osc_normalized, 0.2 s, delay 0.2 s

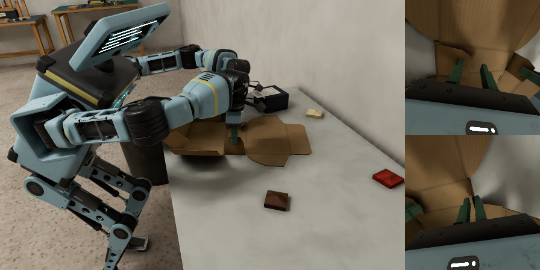R 614 -103 865, -1 2 -100, -2 -100 -2, 12. L 621 69 839, 0 -42 -91, -2 -91 42, 38. Base. Camera 647 -956 1396, -14 85 -51, 99 12 -7

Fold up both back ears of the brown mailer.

[-0.003, 0.073, 0.010, 0.226, 0.005, 0.000, 0.31, 0.000, -0.003, 0.000, 0.000, 0.000, 0.000, 0.31, 0.000, 0.000, 0.000]
